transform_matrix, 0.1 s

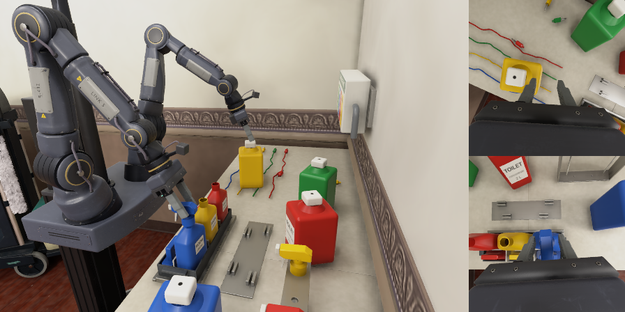R 386 -158 206, 46 3 -89, 7 -100 0, 46. L 438 342 252, 35 13 -93, 35 -94 0, 43. Base. Camera 707 -747 593, -28 89 -35, 96 28 -4
right matrix: 0.886 0.066 0.459 0.386 0.058 -0.998 0.032 -0.158 0.460 -0.002 -0.888 0.206; gripper: 0.046
left matrix: 0.869 0.354 0.345 0.438 0.329 -0.935 0.132 0.342 0.369 -0.001 -0.929 0.252; gripper: 0.043
base: 0.000 0.000 0.000

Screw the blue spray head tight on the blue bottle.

right matrix: 0.886 0.066 0.458 0.387 0.060 -0.998 0.028 -0.158 0.459 0.003 -0.888 0.219
left matrix: 0.869 0.354 0.345 0.437 0.328 -0.935 0.133 0.342 0.370 -0.002 -0.929 0.252
